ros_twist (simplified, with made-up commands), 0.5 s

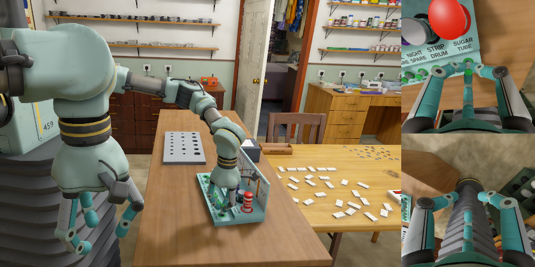R 391 -323 302, 1 1 -100, -95 -32 -1, 43, tips 0 -29 147, 26 15 147, -25 15 146. L 552 113 53, 0 -1 -100, 61 -79 0, 9, tips 0 13 145, 10 -6 145, -11 -6 145. Base. Camera 579 -617 592, -14 92 -37, 98 17 4

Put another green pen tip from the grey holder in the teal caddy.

right_twist: {linear: {x: 0.000, y: 0.000, z: 0.000}, angular: {x: 0.00, y: 0.00, z: 0.00}}
right_gripper: {position: 0.043}
right_thumb: {thumb_x: 0.000, thumb_y: 0.000, thumb_z: 0.000}
right_index: {index_x: 0.000, index_y: 0.000, index_z: 0.000}
right_middle: {middle_x: 0.000, middle_y: 0.000, middle_z: 0.000}
left_twist: {linear: {x: -0.001, y: 0.002, z: -0.024}, angular: {x: 0.00, y: 0.00, z: 0.00}}
left_gripper: {position: 0.000}
left_thumb: {thumb_x: 0.000, thumb_y: 0.000, thumb_z: 0.000}
left_index: {index_x: 0.000, index_y: 0.000, index_z: 0.000}
left_middle: {middle_x: 0.000, middle_y: 0.000, middle_z: 0.000}
cmd_vel: {linear: {x: 0.000, y: 0.000}, angular: {z: 0.000}}
